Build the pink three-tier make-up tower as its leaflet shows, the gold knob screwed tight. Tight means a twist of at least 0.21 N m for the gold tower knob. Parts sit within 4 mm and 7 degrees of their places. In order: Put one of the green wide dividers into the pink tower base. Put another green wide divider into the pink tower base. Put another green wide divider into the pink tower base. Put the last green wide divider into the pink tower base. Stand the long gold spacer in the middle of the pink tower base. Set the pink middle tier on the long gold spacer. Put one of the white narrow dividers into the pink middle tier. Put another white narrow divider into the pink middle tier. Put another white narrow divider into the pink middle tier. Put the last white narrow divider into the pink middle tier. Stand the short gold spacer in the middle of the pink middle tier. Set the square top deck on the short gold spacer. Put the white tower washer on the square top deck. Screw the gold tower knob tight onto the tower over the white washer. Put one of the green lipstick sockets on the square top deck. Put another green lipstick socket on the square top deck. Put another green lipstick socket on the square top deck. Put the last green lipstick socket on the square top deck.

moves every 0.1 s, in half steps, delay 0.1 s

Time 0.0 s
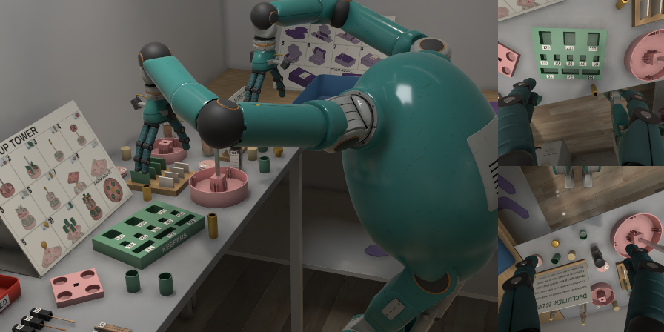C525 R503673721499600500439500421126t500425646i512574647m488574647e559625771 L443672634500600501561500579126t500575645i512426647m488426647e480629571

hold
R500490500e498508500 L500490500
R502472500502500502500e495510497 L502472500502500502500e500490498
R502452498503500504500e497504490 L502452500503500504500e498486498
R502442498e500494484 L502444498e494486501
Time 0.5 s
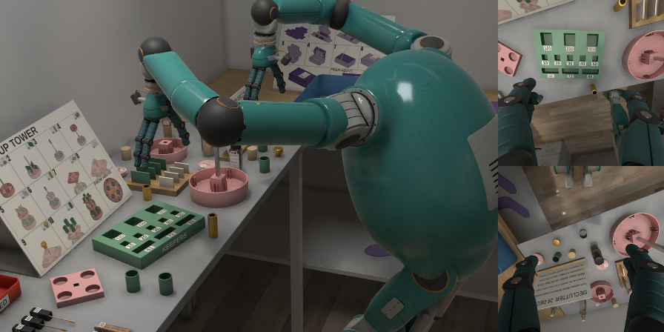C525 R503668721499600501439500421126t500425646i512574647m488574647e559626771 L443667634499600502561499579126t500575645i512426647m488426647e480628571

R502448498e503488479 L502448498e493488507
R500460500e507488477 L500460500e493490509
R498482502500500498500e511496476 L498482502498500498500e496494511
R496506503497500496500e507512481 L496504503497500496500e496502511
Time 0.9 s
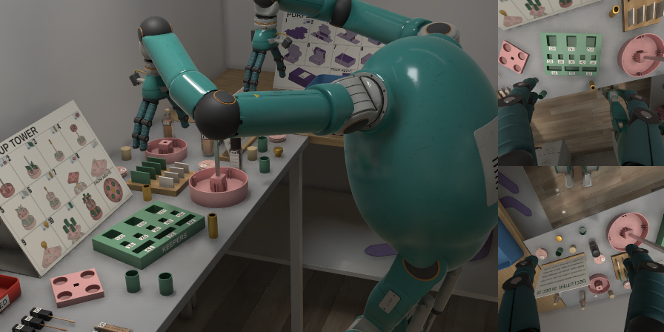C525 R504658721498600501439499421126t500425646i512574647m488574647e559624767 L443657634498600502561499579126t500575645i512426647m488426647e479625572

Re501518492 L496514503
R498512502
hold
hold
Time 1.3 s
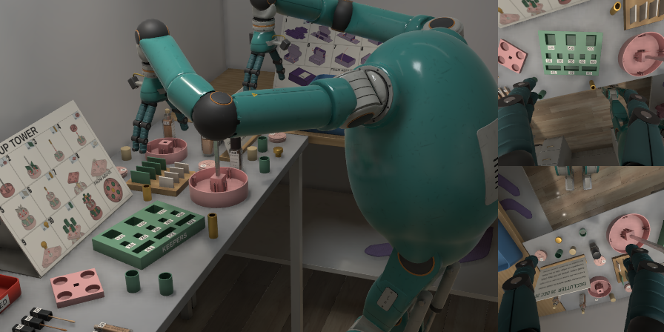C525 R503660721500600499439499421126t500425646i512574647m488574647e560626764 L442659635500600501561499579126t500575645i512426647m488426647e478626574

R520492513e521478519
R541490532500500498500e544460538
R566488551e571448554
R584490562499500496500e592442559
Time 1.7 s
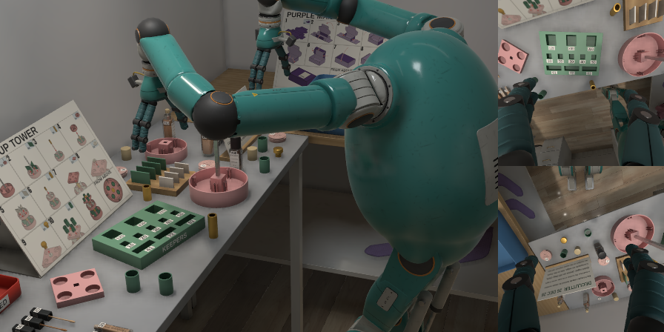C525 R509658726500600500439500421126t500425646i512574647m488574647e565622768 L442658634500600501561499579126t500575645i512426647m488426647e478626573

R597490568e606450559
R599490570502500498500e609474554
R601490570e612492548
R602488572500500500500e619496539
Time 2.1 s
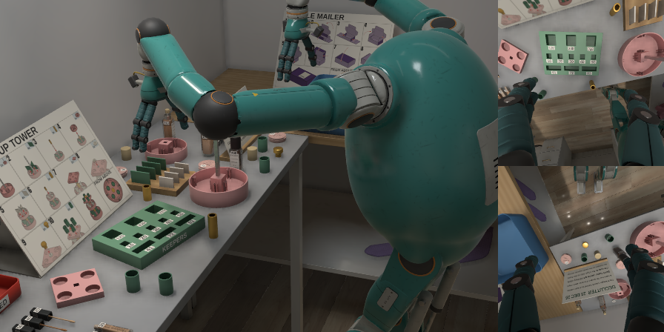C525 R529656741501600501439501421126t500425646i512574647m488574647e586613781 L443658634500600501561499579126t500575645i512426647m488426647e478626573

R602488572
R602488572498500500500
R601486570
R599482568
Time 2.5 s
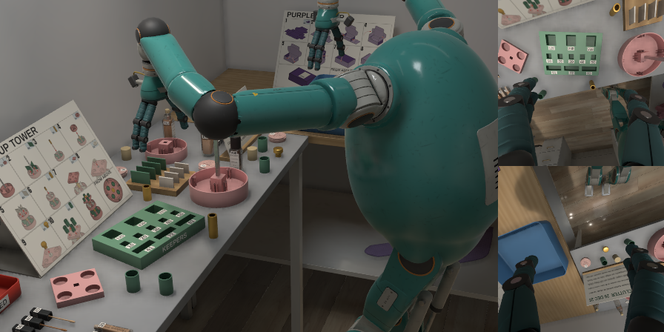C525 R551654756500600500439500421126t500425646i512574647m488574647e614612788 L443658634500600501561499579126t500575645i512426647m488426647e478626573

R597480564
R590480559500500500500
R570488548
R548496535502500500500
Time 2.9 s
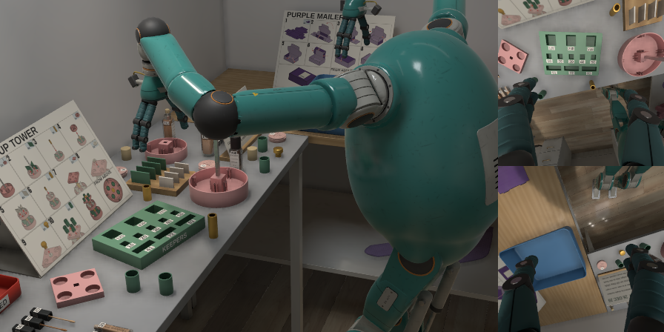C525 R571650770499600499439499421126t500425646i512574647m488574647e640610784 L443658634500600501561499579126t500575645i512426647m488426647e478626573

R523500519
hold
R500498500
hold
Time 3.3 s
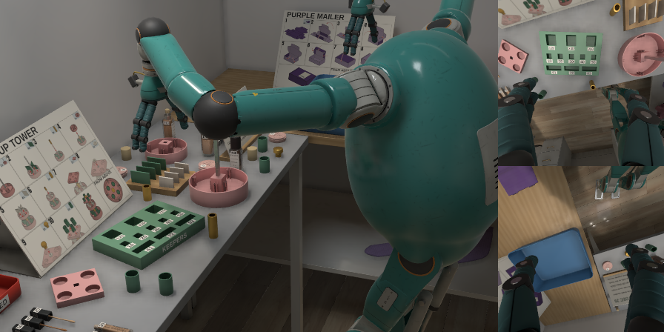C525 R575650773500600500439500421126t500425646i512574647m488574647e648609781 L442658634500600501561499579126t500575645i512426647m488426647e478626573

hold
hold
B504500504
B515499515
B530498530
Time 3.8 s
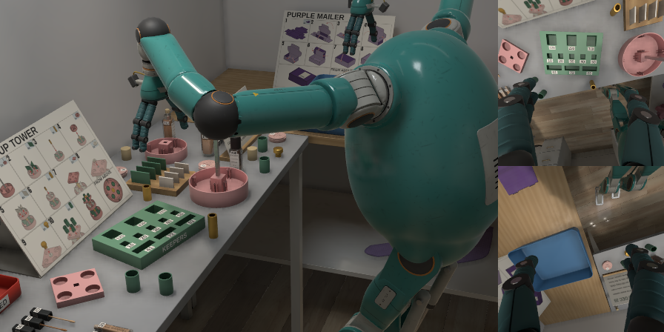C525 R574649773500600501440500420126t500425646i512574647m488574647e647609782 L442658633500600501561499580126t500575645i512426647m488426647e478626573

B544498544
B554499553
B558499557
B556499556
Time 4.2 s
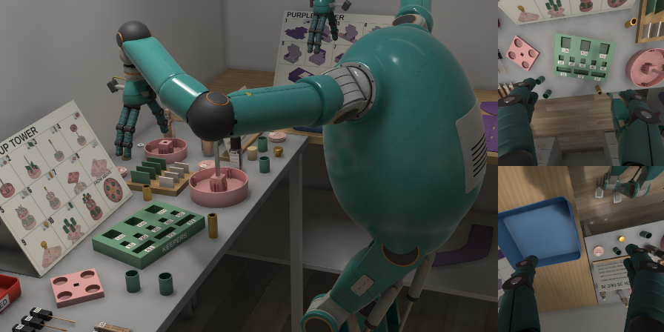C525 R543650782500600500451500413126t500425646i512574647m488574647e619609798 L431658626499600501549499587126t500575645i512426647m488426647e476626571

B549498549
B537498538
B523499524
hold
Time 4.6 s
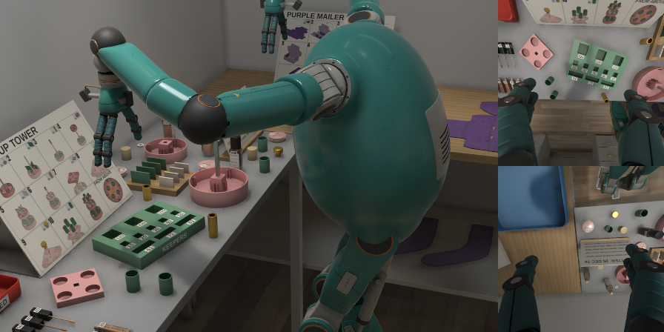C525 R510650787500600500463500407126t500425646i512574647m488574647e581609814 L420658617500600501537499593126t500575645i512426647m488426647e473626568

hold
hold
hold
hold
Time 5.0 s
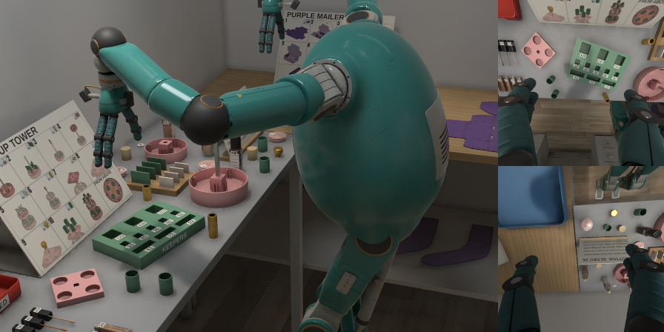C525 R511649786499600500464500407126t500425646i512574647m488574647e578609815 L422658616499600501537499593126t500575645i512426647m488426647e473626567

hold
hold
hold
hold
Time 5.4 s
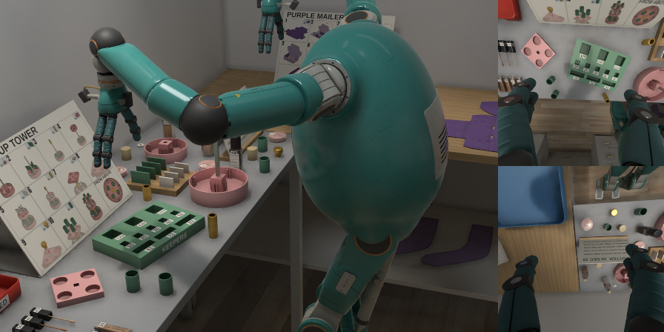C525 R510650786500600500464500407126t500425646i512574647m488574647e578609815 L421658616499600501537499593126t500575645i512426647m488426647e473626568

hold
L497502523t500494500i500506500m500506500e488500512
L495504549502500498500t500488500i500512500m500512500e475500524
L498512579503500495500t500488500i500512500m500512500e460500540
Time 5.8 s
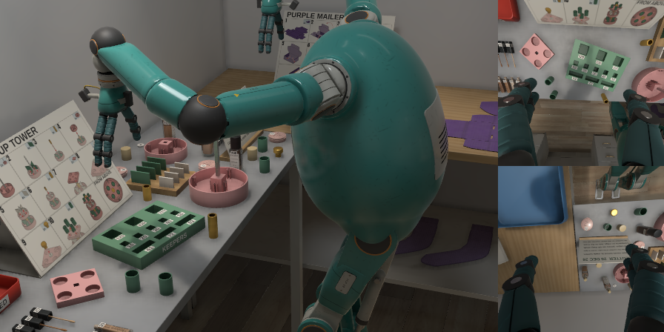C525 R510649786500600500464500407126t500425646i512574647m488574647e578609815 L421658619500600501537499593126t500572646i512429647m488429647e472626568

L500526597503500493500t500490500i500511500m500511500e455498549
L502534609502500490500t500493500i500511500m500511500e449498562
L502536611500500488500t500495500i500511500m500511500e446500573
L501544613498500488500t500495500i500511500m500511500e446510583
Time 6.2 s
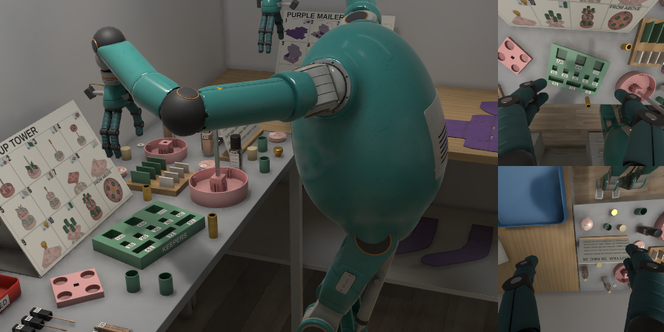C525 R510649786500600500464500407126t500425646i512574647m488574647e578609815 L421664640506600503537495593098t500559646i512444647m488444647e462626579

L499544613497500492500t500494500i500511500m500511500e449520591
L495542612495500497500t500493500i500511500m500511500e456524596
L493546612494500499500t500492500i500511500m500511500
L490548611494500501500t500491500i500512500m500512500
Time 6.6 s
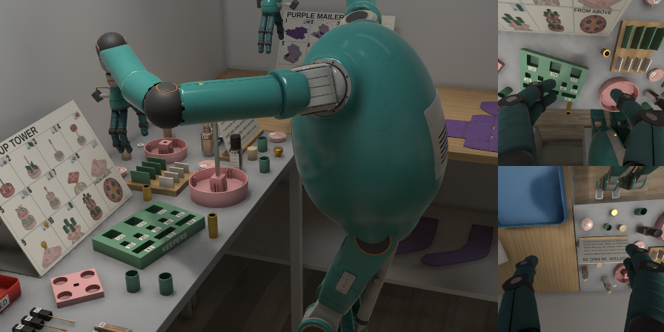C525 R510649786500600500464500407126t500425646i512574647m488574647e578608815 L420673664512599499536497593079t500553646i512457647m488457647e451629598

L490554607494500501500t500491500i500512500m500512500
L487564601496500499500t500491500i500512500m500512500
L486572595497500496500t500491500i500512500m500512500
L484578581497502496500t500489500i500513500m500513500
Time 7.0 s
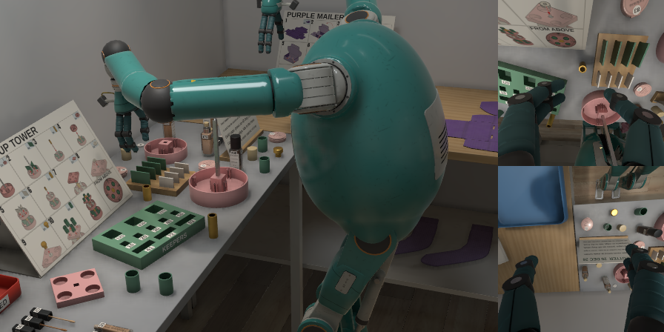C525 R510650786500600500464500407126t500425646i512574647m488574647e577608815 L418686687513599495536500593055t500542646i512470647m488470647e446635622

L482576567499500496500t500488500i500513500m500513500
L485562547500500498500t500488500i500506500m500506500
L488544528t500487499i500506499m500506499
L490524514t500487499
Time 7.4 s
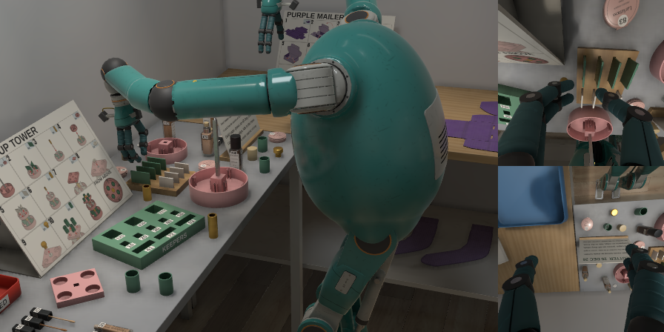C525 R510650786500600500464500407126t500425646i512574647m488574647e578608815 L415700700516598493537500593030t500529646i512482647m488482647e447642641

L495510505t500497499i500504499m500504499
L498502500500500500500t500490496i500511497m500511497
Lt500495500i500501500m500501500
Lt500497501
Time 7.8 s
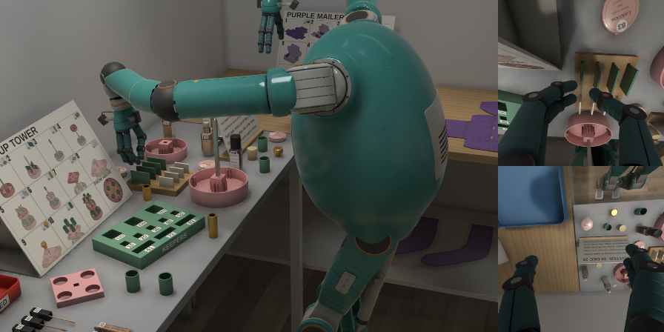C525 R510649786500600500464500407126t500425646i512574647m488574647e578608815 L414703701516598493537500593013t500519644i512489645m488489645e448643644

Lt500499502
Lt500496498i500503499m500503499
Lt500487494i500510496m500510496
L500502500t500500501i500499501m500499501
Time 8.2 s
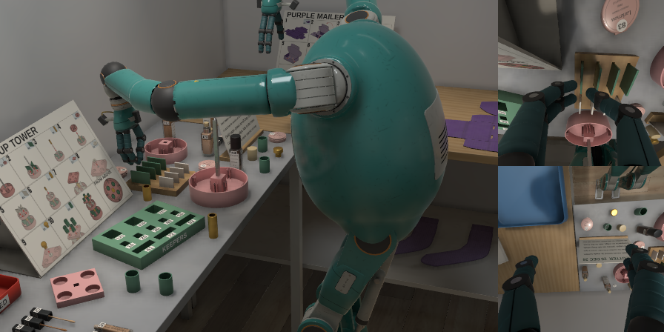C525 R510650786500600500464500407126t500425646i512574647m488574647e578608815 L414702701516598493537500593010t500515644i512488646m488488646e448643644

L502514500
L506528499
L506536499t500503501i500497501m500497501
L502534500502500500500
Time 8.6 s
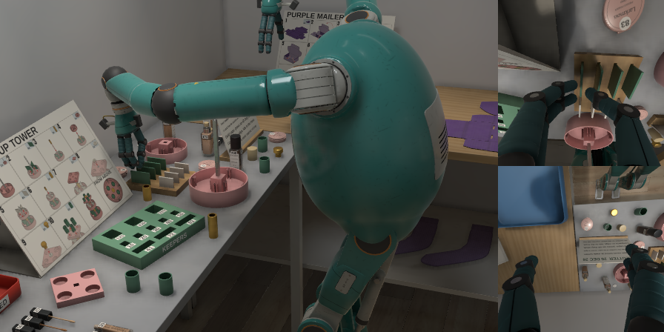C525 R510650786500600500464500407126t500425646i512574647m488574647e578608815 L414706701516598493537500593012t500515646i512486647m488486647e448645644

L500530500
L500526500
L500516498
hold
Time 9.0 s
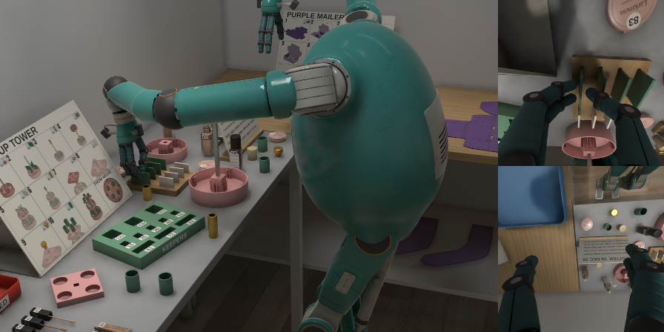C525 R510650786500600500464500407126t500425646i512574647m488574647e578608815 L415712701516598494537499593013t500516646i512486647m488486647e449648644

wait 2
Lt500495500i500505500m500505500
hold
Lt500495500i500505500m500505500
Lt500495500i500506500m500506500
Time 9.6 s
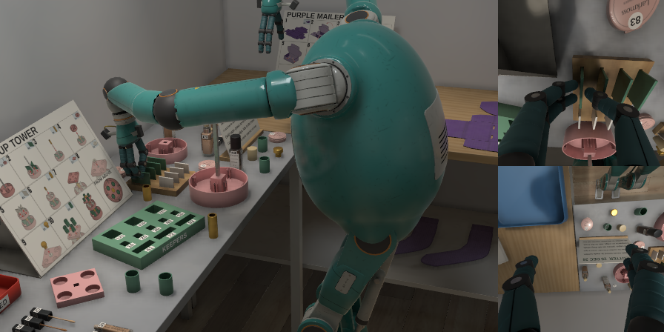C525 R510650786500600500464500407126t500425646i512574647m488574647e578608815 L415713700516598494537499593007t500513646i512489647m488489647e449648644

Lt500495500i500506500m500506500
Lt500499499i500501499m500501499
Lt500490495i500507496m500507496
Lt500481489i500514492m500514492
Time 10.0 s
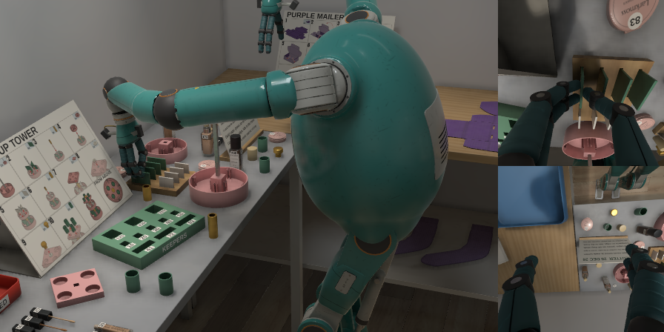C525 R510650786500600500464500407126t500425646i512574647m488574647e578608815 L415712700516599494537499593001t500510646i512492648m488492648e449648644

Lt500475485i500520490m500519490
Li500519490
L500488502
L500470502
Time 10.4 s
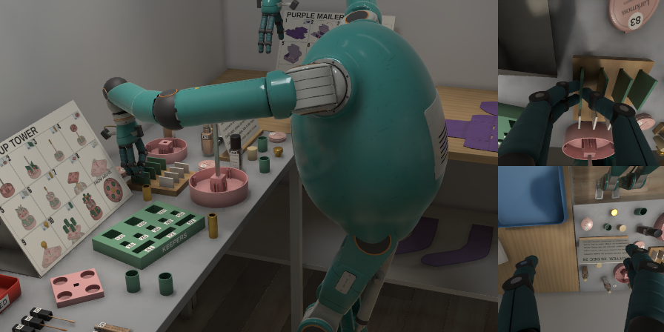C525 R510650786500600500464500407126t500425646i512574647m488574647e578608815 L414713700516599494537500593000t500508644i512493646m488493646e449648644

L500450500m500519490
L502440500
L514436498
L532438497
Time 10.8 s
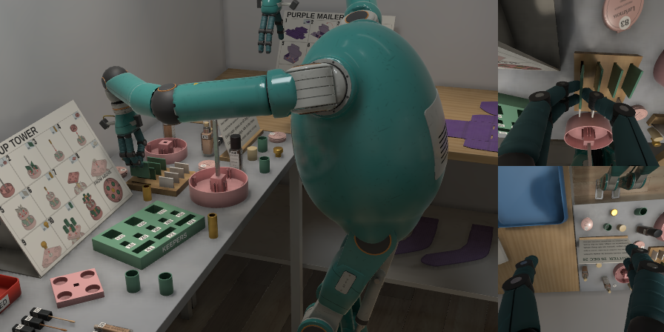C525 R510649786500600500464500407126t500425646i512574647m488574647e578608815 L415703700516599494537500593000t500508644i512493646m488493646e448644642

L558454495
L584476495498500498500
L601494487495498497500
L608502478497498494500
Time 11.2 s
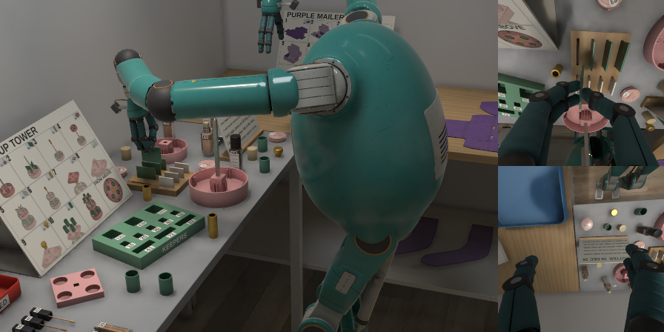C525 R510650786500600500464500407126t500425646i512574647m488574647e578608815 L426694700516599494537500593000t500508644i512493646m488493646e446640635

L607508472501500494500
L603516472503500495500
L586522479502500500500
L557522489500500502500
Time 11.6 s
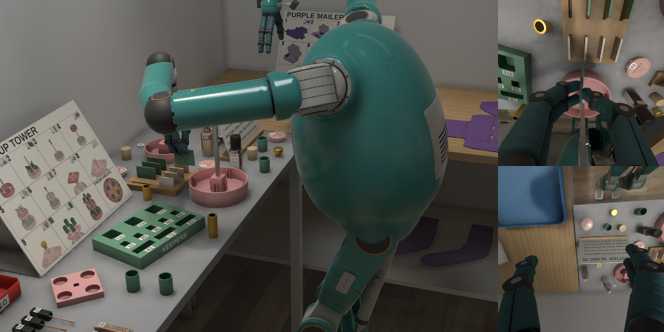C525 R510650786500600500464500407126t500425646i512574647m488574647e578608815 L449695694518598494536500593000t500508644i512493646m488493646e447644624

L532518497500500502500
L516512498
L506506499
L502502500
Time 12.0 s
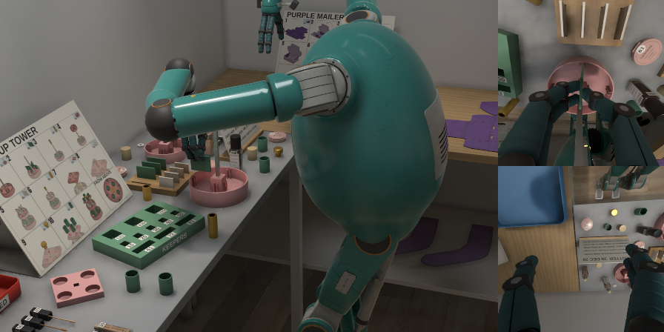C525 R510650786500600500464500407126t500425646i512574647m488574647e578608815 L457699693516598494536500593000t500508644i512493646m488493646e447646622

hold
hold
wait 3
L500500500498500502500
L500500500496500503500
